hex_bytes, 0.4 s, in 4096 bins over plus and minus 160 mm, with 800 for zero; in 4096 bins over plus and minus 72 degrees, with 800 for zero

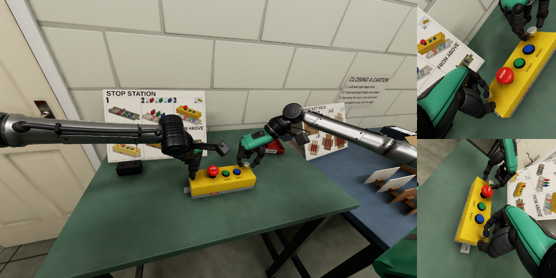R 159 339 381, 0 100 1, -100 0 2, 15, tips 16 25 124, 15 69 125, 7 43 72, -10 40 62, -22 39 56. L -27 339 334, 0 100 -1, -21 -1 -98, 16, tips 16 -25 125, 15 -68 125, 7 -44 73, -10 -40 65, -22 -40 57. Base. Camera 1298, 3 53 85, 100 -5 0

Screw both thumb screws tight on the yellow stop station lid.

80880E8007F37FE2E7E327EF82E8007F97DA8018018068138017FA8337FC80E8147F87EA7FA8058092EEE7A7EA7B080980383080D7F480180A80080080080780780C800800800
